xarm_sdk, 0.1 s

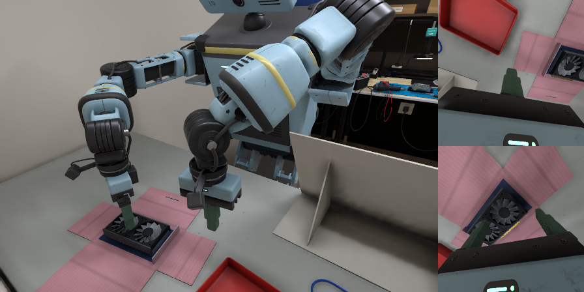R 598 -105 61, 2 -1 -100, -45 -89 0, 100. L 557 138 105, -1 1 -100, 13 -99 -1, 0. Base. Camera 867 368 497, -73 -49 -48, -54 84 -4
right.set_servo_cartesian([598.3, -105.2, 61.1, -179.8, -1.4, -26.8])
right.set_gripper_position(770)
left.set_servo_cartesian([556.7, 138.5, 105.5, -179.6, 0.5, 7.4])
left.set_gripper_position(0)
base.move(0.0, 0.0, 0.0)

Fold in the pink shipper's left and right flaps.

right.set_servo_cartesian([596.9, -112.0, 61.1, -180.3, -1.5, -17.8])
left.set_servo_cartesian([556.7, 138.3, 105.7, -179.6, 0.5, 7.4])
left.set_gripper_position(2)
